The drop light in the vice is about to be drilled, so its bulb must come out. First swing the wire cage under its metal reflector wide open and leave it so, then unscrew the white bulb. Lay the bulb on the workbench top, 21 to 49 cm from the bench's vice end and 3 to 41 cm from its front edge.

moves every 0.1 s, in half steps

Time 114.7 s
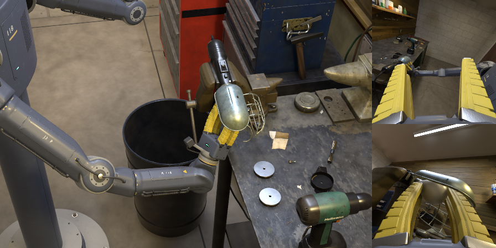C543 R541778566537418544554480418053e442797515 L459698646531507405414459469110e454780706

R501512488506494526500e460528456
R499512487505492531500
R498514489503490534500
R496520492500486537500
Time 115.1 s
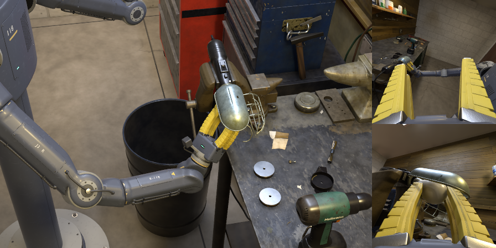C543 R541780564552427545561495421051e434802505 L459698646531507405414459469110e454780706

R495524494500486537500
R494530495500484537490
R493534500498484533500
R492532501497486528500
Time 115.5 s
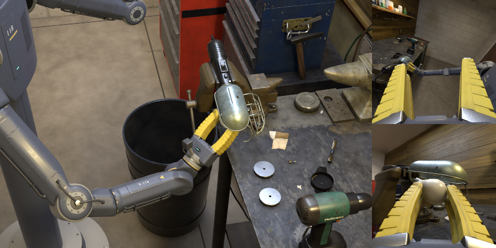C543 R539787563563442552569511428051e429801493 L459698646531507405414459469110e454780706

R494520501497492518500
R499508502500496507490
R500500500500498500490
R499500502500500500500
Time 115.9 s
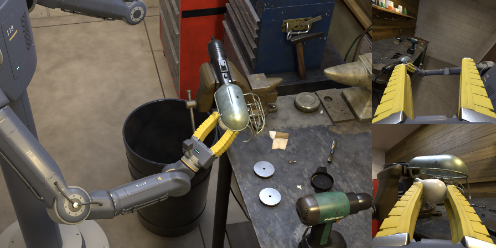C543 R539789563564446554570514430050e428801490 L459698646531507405414459469110e454780706

hold
hold
hold
hold
Re514482488
